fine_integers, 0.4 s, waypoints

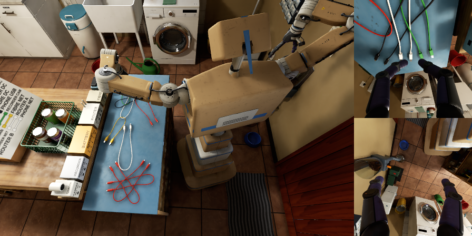R 227 -439 293, 0 0 -100, 0 100 0, 126, tips 0 -74 146, 0 74 147. L 427 505 106, 21 -13 -97, 48 88 -1, 22, tips 0 20 146, 0 -19 147. Base. Camera -453 344 1077, 47 -9 -88, -24 -97 -3
22685,-43869,29321,-7,-31414,-46,12610,0,-7439,14612,0,7363,14674,42719,50518,10626,7139,28094,-1025,2213,0,1971,14614,0,-1902,14661,0,0,0

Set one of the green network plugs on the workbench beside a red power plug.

22671,-43869,29296,-7,-31420,-60,12610,0,-7436,14613,0,7360,14675,45296,55674,6968,1865,28387,-232,2204,0,1941,14653,0,-1918,14703,18,0,-5
